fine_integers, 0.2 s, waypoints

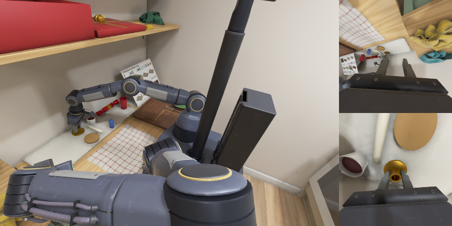R 682 55 792, 16 7 -98, -40 92 0, 32. L 345 374 1009, 58 -38 -72, 54 84 0, 40. Base. Camera -40 505 1472, 26 -77 -58, -91 -39 11
68172,5520,79160,-6043,29023,537,3158,34545,37391,100940,6764,22946,-2760,4000,0,0,0

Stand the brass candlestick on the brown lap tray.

68154,5480,79957,-6033,29014,536,2759,34535,37373,100950,6773,22946,-2738,4000,-14,8,-1
